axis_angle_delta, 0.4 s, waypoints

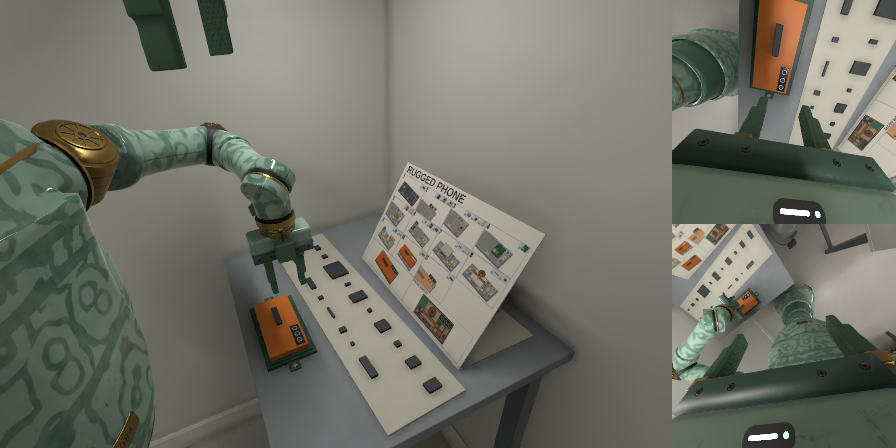R 344 54 598, 0 0 -100, 0 -100 0, 110. L 321 293 170, 0 0 -100, 93 38 0, 45. Base. Camera 448 -245 603, -4 87 -50, 100 -1 -8

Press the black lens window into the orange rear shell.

right position: 0.0 0.0 0.0
left position: -0.1 -0.1 2.4; rotation: -0.08 0.99 -0.07 0.3
base: 0.0 0.0 0.0
